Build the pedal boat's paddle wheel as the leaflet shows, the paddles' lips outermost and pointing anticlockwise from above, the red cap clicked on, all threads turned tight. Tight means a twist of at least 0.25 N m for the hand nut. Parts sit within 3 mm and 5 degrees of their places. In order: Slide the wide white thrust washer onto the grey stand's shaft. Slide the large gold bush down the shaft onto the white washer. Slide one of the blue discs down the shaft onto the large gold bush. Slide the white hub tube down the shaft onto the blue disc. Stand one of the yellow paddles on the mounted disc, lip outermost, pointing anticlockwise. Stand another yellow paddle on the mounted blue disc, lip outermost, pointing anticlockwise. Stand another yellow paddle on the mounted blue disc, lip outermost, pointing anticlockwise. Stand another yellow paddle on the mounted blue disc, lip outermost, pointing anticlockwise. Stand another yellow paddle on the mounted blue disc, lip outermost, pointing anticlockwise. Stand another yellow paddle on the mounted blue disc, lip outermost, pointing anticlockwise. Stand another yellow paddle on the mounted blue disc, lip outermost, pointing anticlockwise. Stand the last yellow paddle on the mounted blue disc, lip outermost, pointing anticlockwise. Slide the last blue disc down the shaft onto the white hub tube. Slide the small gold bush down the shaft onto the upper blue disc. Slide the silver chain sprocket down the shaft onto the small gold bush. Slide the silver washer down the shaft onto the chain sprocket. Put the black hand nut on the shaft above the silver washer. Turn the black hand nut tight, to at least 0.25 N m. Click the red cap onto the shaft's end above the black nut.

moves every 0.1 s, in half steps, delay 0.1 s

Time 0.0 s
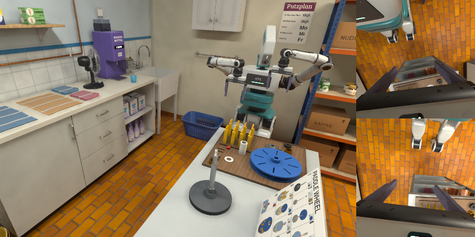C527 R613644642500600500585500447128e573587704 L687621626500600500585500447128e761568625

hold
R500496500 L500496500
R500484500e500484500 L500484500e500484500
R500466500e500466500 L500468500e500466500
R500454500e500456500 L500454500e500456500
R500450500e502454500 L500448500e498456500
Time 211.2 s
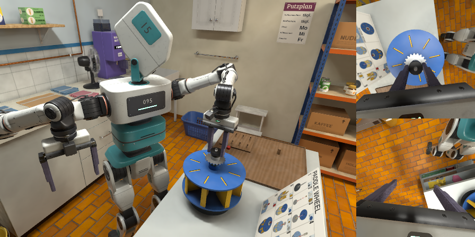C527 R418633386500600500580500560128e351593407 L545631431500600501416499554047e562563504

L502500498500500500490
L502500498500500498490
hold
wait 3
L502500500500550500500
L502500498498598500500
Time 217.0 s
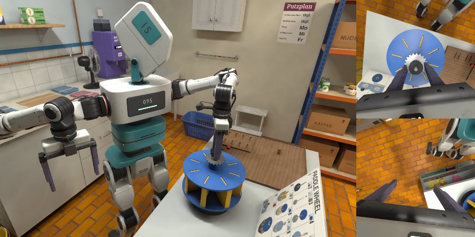C527 R418633386500600500580500560128e351593407 L545631431500600500495500600058e565569503

L498500500500382500500e491478505
L500500500500392500460
L500500500500432500460
L500500500498474500460
hold
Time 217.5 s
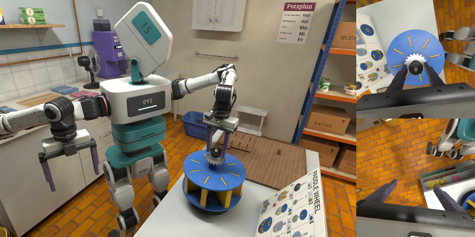C527 R418633386500600500580500560128e351593407 L545631431500600501415500553058e563564504

L502500500500500500460
L502500500500500500490
L502500500500500500490
L502500500500500500490
hold
hold
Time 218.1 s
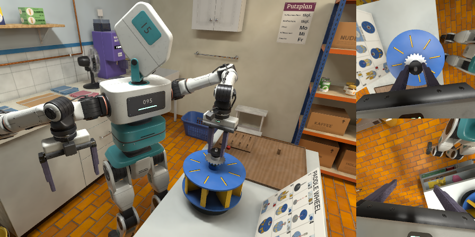C527 R418633386500600500580500560128e351593407 L545631431500600500414500551044e563564504

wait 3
L502500500500550500500
L502500500500598498500e505512495
L502500500500616498500
L502500500500618500500
L502500498500618500500e506516497
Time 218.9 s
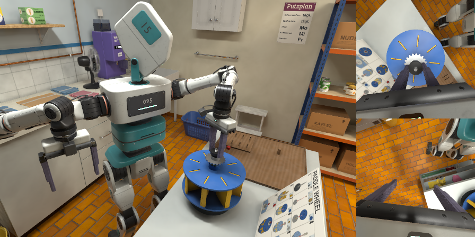C527 R418633386500600500580500560128e351592407 L545631431500600500457500590044e564567504

L502500498500618500500
L502500498500616500500
L502500498498616500500e504512499
L502500498498618500500
L502500498500618500500
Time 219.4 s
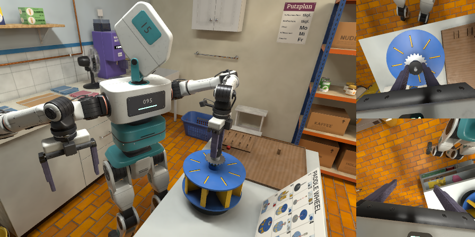C527 R418633386500600500580500560128e351592407 L545632431500600500561500579044e566571503

L502500498500618500500e504514497
L502500498498618500500
L502500498500618500500
L502500498500616500500e502510498
L502500498500616502500
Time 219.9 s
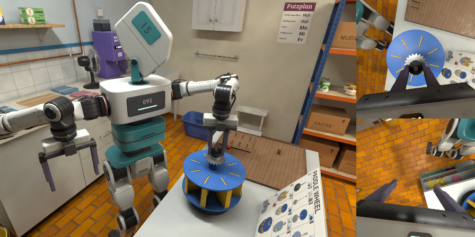C527 R418633386500600500580500560128e351593407 L545632431500600500598500480044e567576502

L502500498500618502500
L502500498500618502500e502508498
L502500498500618502500
L502500498500618500500
L502500498500616500500
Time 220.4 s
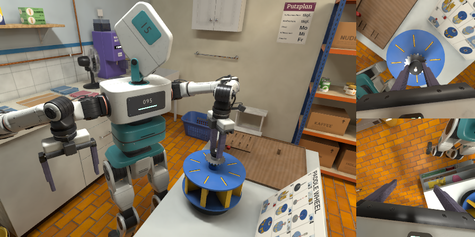C527 R418632386500600500580500560128e351592407 L545632431500600500526500404044e567578502

L502500498500616500500e500504498
L502500498500618500500
L502500498500618500500
L502500498500618500500
L502500498500618500500e500504498
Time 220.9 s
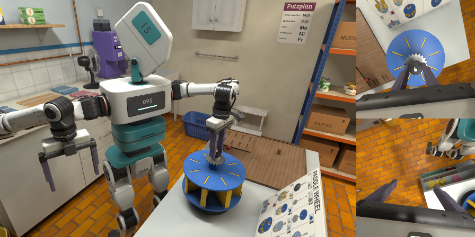C527 R418633386500600500580500560128e351593407 L545632431500600500426500433044e568582501

L502500500500608500514
L502500500500566500500
L502500500500516500500
L502500498500456500500
L498500500500410500500
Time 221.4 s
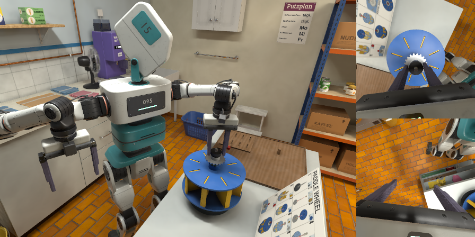C527 R418633386500600500580500560128e351593407 L545632431500600500400500499058e568583501

L498500500500390500500e498488500
L500500500500384500500
L500498500500384500500
L500500500500384500500e498488502
L500500500500384500500
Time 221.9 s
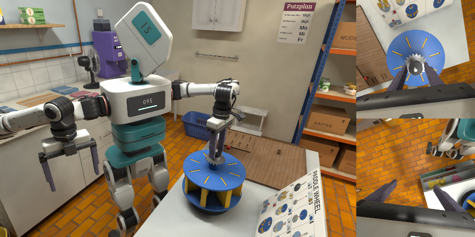C527 R418633386500600500580500560128e351593407 L545632431500600500445500416058e568581501

L500500500500386500500
L500500500500386500500e498488502
L500500500500384500500
L498500500500384500500e499488504
L500500500500386500500
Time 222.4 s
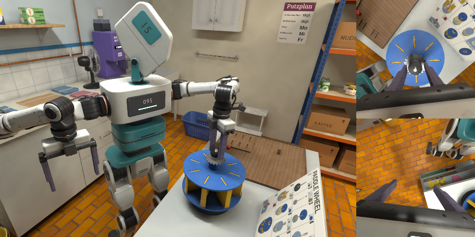C527 R418633386500600500580500560128e351592407 L545632431500600500549500413058e567578502

L500498500500386500500e496486503
L500500500500384502500
L500500500500384500500e496486503
L500500500500384500500
L498500500500386500500e496484503
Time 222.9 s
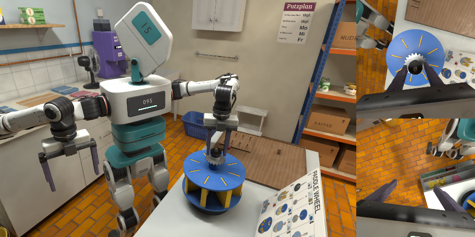C527 R418633386500600500580500560128e351593407 L545632431500600500600500503058e566575502

L500500500500386500500
L500500500500384500500
L500500500500384502500e495482505
L500500500500386500500
L500498500500386500500
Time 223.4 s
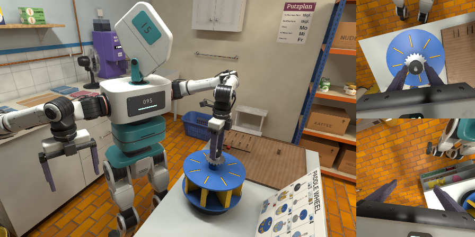C527 R418633386500600500580500560128e351592407 L545632431500600500544500590058e565571503

L500500500500384500500
L502500500500392500460e495482505
L500500500498432500460
L498500500498474500460
L500500498500496500460
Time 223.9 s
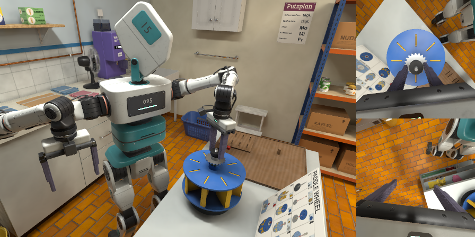C527 R418632386500600500580500560128e351592407 L545632432500600500453500588047e564567504

L500500498500500500490
L500500498500502500490
L500500498500502500490
hold
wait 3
L500500498500548500500
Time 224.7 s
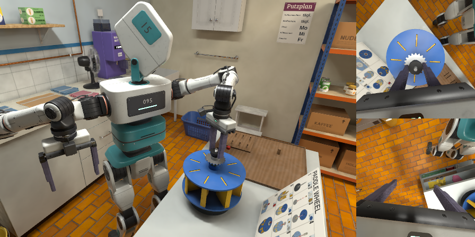C527 R418633386500600500580500560128e351592407 L545632431500600500451500587047e564567504

L500500498500598500500
L500500498500616500500e506516497
L500500498500618500500
L500500498500618500500
L500500500500618500500e504514497
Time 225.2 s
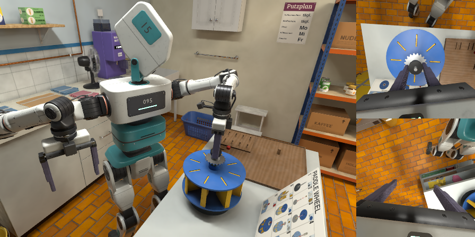C527 R418633386500600500580500560128e351592407 L545632431500600500538500592047e565570503

L500500500500616500500
L500500500500616500500
L500500500500616500500e504512497
L500500500500616500500
L500500500500616500500
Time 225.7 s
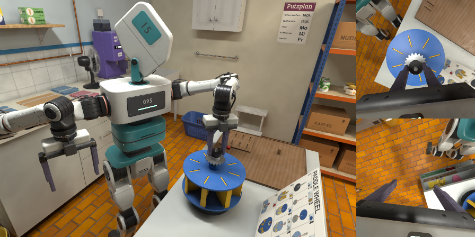C527 R418632386500600500580500560128e351592407 L545632431500600500600500508047e566574502

L502500500500616500500e502510498
L502500500500616500500
L502500500500616500500
L502500500500616500500e502510498
L502500500500616500500
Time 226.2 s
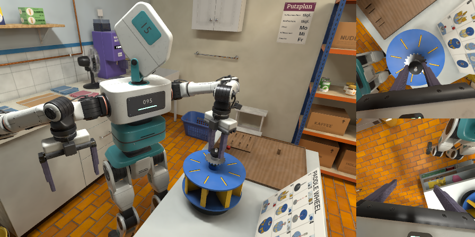C527 R418633386500600500580500560128e351593407 L544632431500600500553500415047e567578502

L504500499500616500500
L504500499500616500500e502506500
L504500499500616500500
L504500497500616500500
L504500497500616500500e499508496
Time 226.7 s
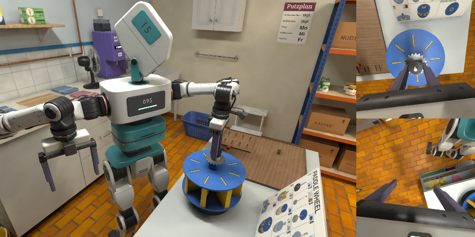C527 R418633386500600500580500560128e351592407 L544632431499600500448500414047e568581501

L504500497500616498500
L504500497498616498500
L502500498498608500511e500504498
L502500498498566500500
L501500496498514500500
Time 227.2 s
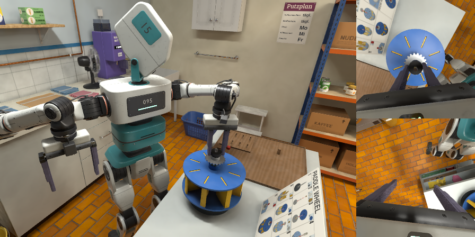C527 R418633386500600500580500560128e351593407 L545632432500600500400500499047e568583500

L501500496500456500500
L501500496500410500500
L500502500500388500500e501490504
L500500502500384500500
L500500500500384500500
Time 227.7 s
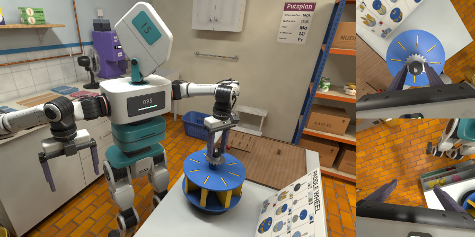C527 R418632386500600500580500560128e351593407 L545632431500600500420500440058e568582500

L500500500500384500500e498490502
L500500500500386500500
L498500500500386500500
L500500500500384500500e498486502
L500500500500384500500
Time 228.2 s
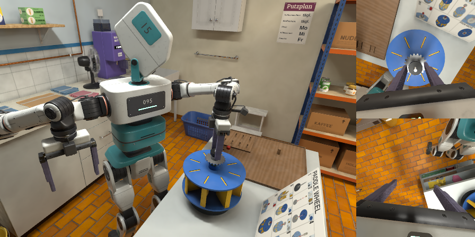C527 R418633386500600500580500560128e351593407 L545632431500600500515500401058e568580501

L500500500500384500500
L500500500502386500500e496488501
L500500500500386500500
L500500500500384500500
L500500500500384500500e496484503
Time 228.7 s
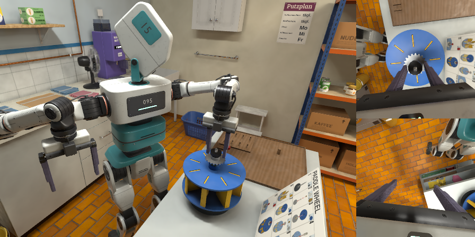C527 R418633386500600500580500560128e351593407 L545632431500600500595500468058e567577502

L500500500500386500500
L498498500500386500500
L500500500500384502500e496486503
L500500500500384502500
L500500500500384500500
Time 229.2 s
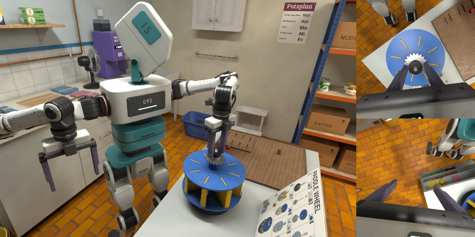C527 R418633386500600500580500560128e351592407 L545632431500600500572500569058e566573503

L500500500500386500500e494482503
L500500500500386500500
L500498500500384500500
L500500500500392500460e494484503
L500500500500432500460
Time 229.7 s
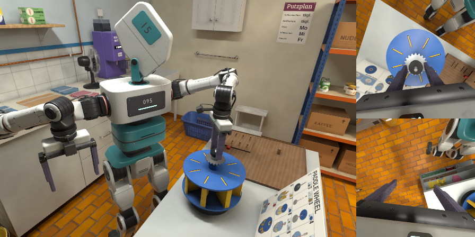C527 R418633386500600500580500560128e351592407 L545632431500600500473500596058e565569503

L500500500500474500460
hold
L502500498498500500460
L502500498498500500490
L502500498500500500490
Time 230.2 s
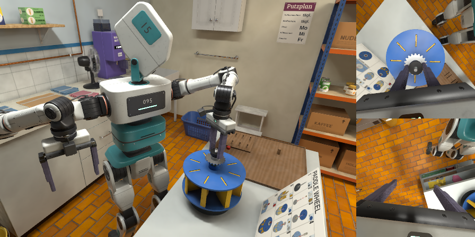C527 R418633386500600500580500560128e351592407 L545632431500600500453500588045e564567504

L502500498500500498490
hold
hold
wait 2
L502500498498548500500
L502500498498594500500
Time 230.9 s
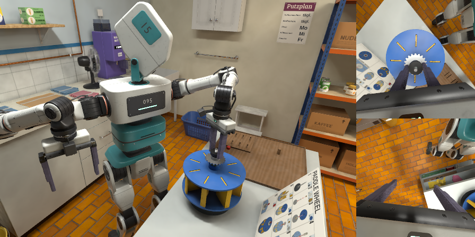C527 R418633386500600500580500560128e351592407 L545632431500600501457499590045e564567503

L502500498498612500500e506514499
L502500498500614500500
L502500498500612500500
L502500498498612500500e504512499
L502500498498614500500
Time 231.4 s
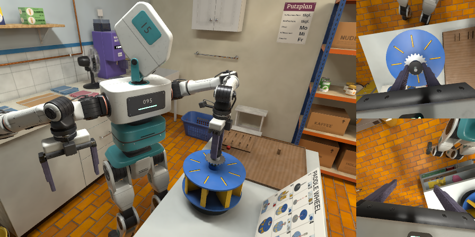C527 R418633386500600500580500560128e351592407 L545632431500600501555500583045e566572503

L502500500498614500500
L502500500498612500500e504510499
L500500500500612500500
L500500500500612500500
L502500502500612500490
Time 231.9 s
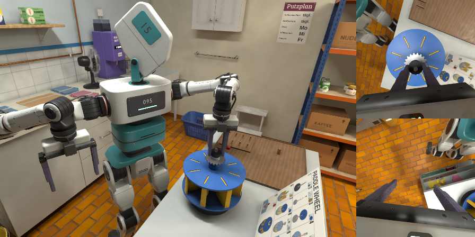C527 R418633386500600500580500560128e351593407 L545632431499600500600501492044e566575502

L502500502500612500490e502508500
L502500502500610500490
L502500502498610500500
L504500499498612500500e504512499
L504500499500612500500
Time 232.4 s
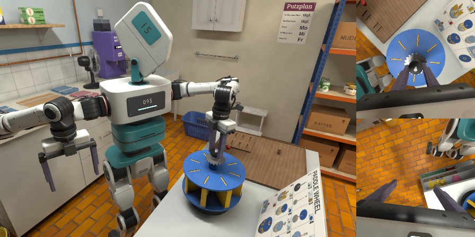C527 R418633386500600500580500560128e351593407 L544632431500600500542500409044e567579501

L504500499500606500500e502508502
L504500499500582500500
L504500499500558500500
L504500497500546500500
L504500497500542500500
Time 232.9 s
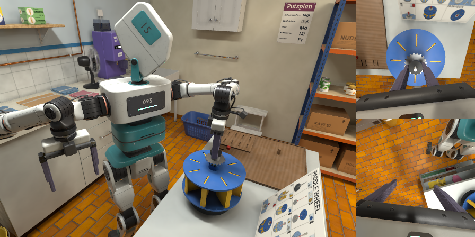C527 R418633386500600500580500560128e351593407 L544632431500600500467500406043e568581501

L504500497500542500500
L504500497500540500500e500498502
L504500497500532500500
L504500497500522500500
L504500497500516500500
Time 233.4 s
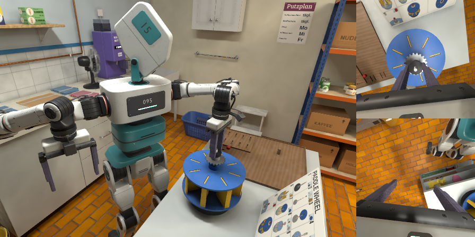C527 R418632386500600500580500560128e351592407 L544632432500600500438500421043e568581501

L504500497500516500500
L504500497500516500500
L504500497500518500500
L504500497498528500500
L503500496498536500500
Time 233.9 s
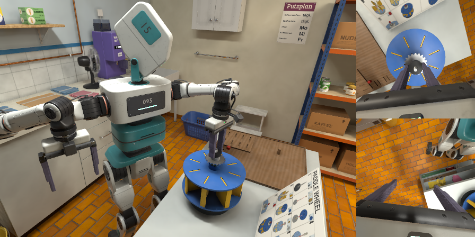C527 R418633386500600500580500560128e351592407 L544632432500600500428500431044e568582501

L503500496500526500500
hold
hold
L502500498500500500500
hold
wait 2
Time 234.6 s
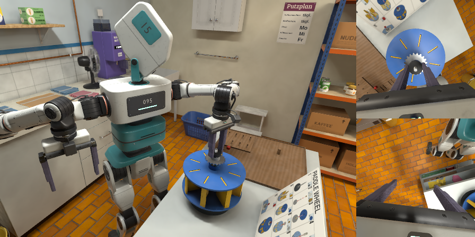C527 R418633386500600500580500560128e351593407 L544632432500600501419500441043e568583500

hold
L502500498500512500500
L502500498500526500500
L500502498500534500500
L500502498500534500500
L500502498500524500500
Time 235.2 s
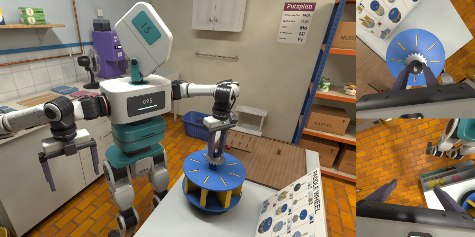C527 R418632386500600500580500560128e351592407 L544632432500600501410500455043e568583500

hold
hold
L500502498500516500500
L500502498500530500500
L500502498500536500500
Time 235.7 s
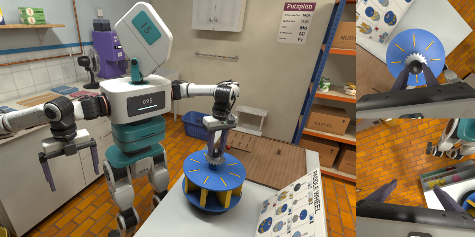C527 R418633386500600500580500560128e351593407 L545632432500600501406500466044e568584500

L500502498500536500500
L500502498500534500500
L500502498500534500500
L500502498500524500500
hold
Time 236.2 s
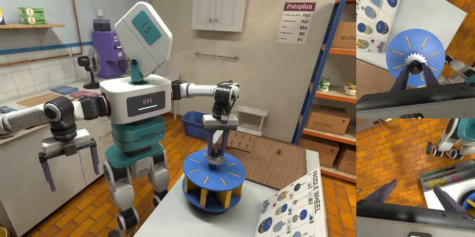C527 R418633386500600500580500560128e351593407 L545632432500600501400500492044e568584500

hold
L500502498500506500521
hold
hold
hold
hold
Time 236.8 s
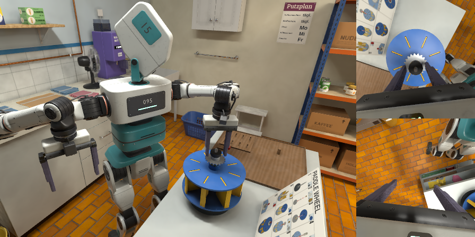C527 R418633386500600500580500560128e351593407 L545633431500600501400500495065e568585500

hold
L500472500e496480501
L500446502e490454501
L501436508500498500500e491448509
L507446519500492500500e498464518
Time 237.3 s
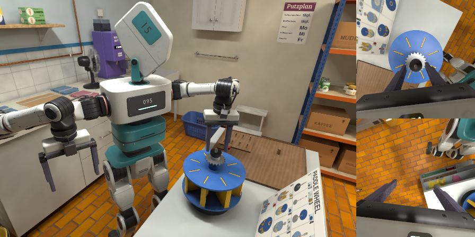C527 R418633386500600500580500560128e351592407 L545625432500600501400500496065e567580500

L520472544500476500500e514478543
L529500569500456500500e526484573
L538516592500440502500e533494597
L544522605500432502500e535512610
L547528611500428502500e529526615
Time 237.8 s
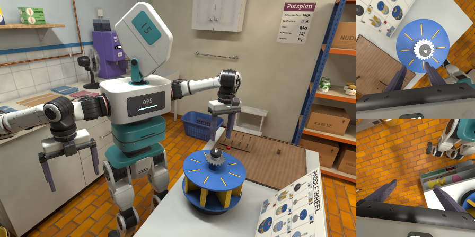C527 R418633386500600500580500560128e351593407 L552622449500600500409500460065e571574515

L545536611502426500500e519532616
L544544607502426500500e509536614
L544552605502426502500e499538613
L542562601502428502500
L541566597502428500479
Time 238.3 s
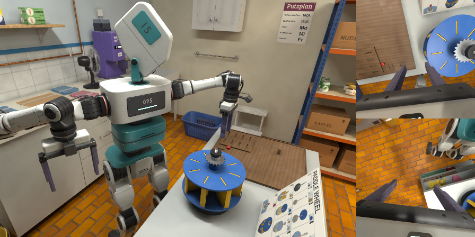C527 R418633386500600500580500560128e351593407 L564634478499600499456499410065e575583548

L541566597502426500500
L541566597502426500500
L541564597502428500500
L541564597502428500500
L541566597502428500500
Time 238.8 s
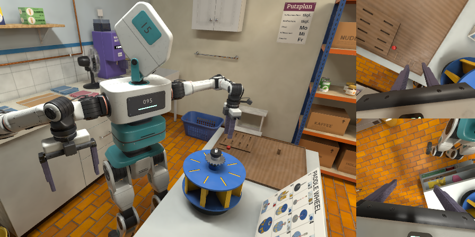C527 R418633386500600500580500560128e351592407 L575652505499600499524499403044e566596576

L541568595502428500500e440528568
L540572590502428500500e445528556
L537576582502432498500e451516545
L526572563502448498500e464508531
L518564542502466500500
